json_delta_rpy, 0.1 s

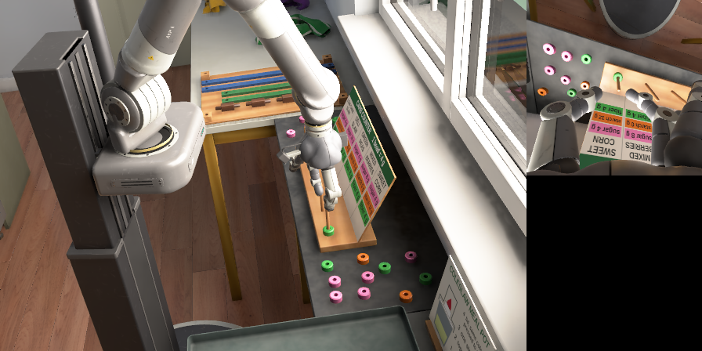R 448 25 153, 1 0 -100, -40 91 -1, 40, tips 0 -33 176, 30 125 157, 0 31 178, -30 120 161. Camera 531 -1227 1083, -14 81 -56, 99 10 -11

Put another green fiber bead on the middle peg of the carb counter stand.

{"arm": {"position": {"x": 7.6, "y": -8.7, "z": 5.3}, "rotation": {"roll": -0.2, "pitch": -0.4, "yaw": 3.8}, "ring": {"ring_x": 0.0, "ring_y": 0.5, "ring_z": -1.3}}}
